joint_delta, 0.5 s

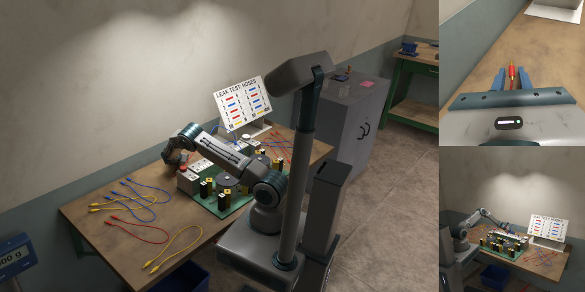R joints 1 70 -21 73 -68 35 -54, 714 -312 17, 24 -80 -56, -96 -29 1, 29. Torso joints 583. Base. Camera -320 988 1094, 45 -73 -52, -85 -53 1

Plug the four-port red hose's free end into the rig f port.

R500500499501498497501471 B500500500
